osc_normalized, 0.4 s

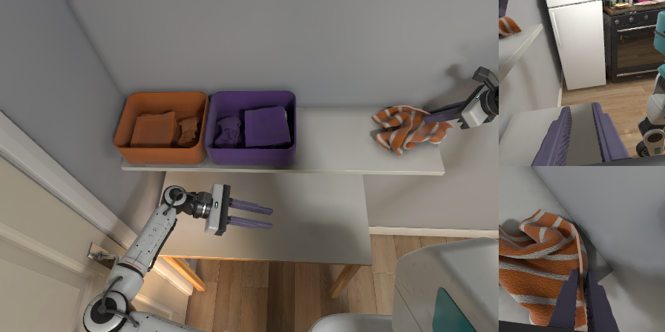R 707 -212 1122, 39 44 -81, 75 -67 0, 12. L 411 249 1048, 0 -91 -41, -100 0 0, 31. Base. Camera 61 202 1923, 51 11 -86, 6 -99 -8

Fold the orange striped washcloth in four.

[-0.069, -0.089, -0.005, 0.004, 0.000, 0.000, 0.76, 0.000, 0.000, 0.000, 0.000, 0.000, 0.000, 0.51, 0.000, 0.000, 0.000]
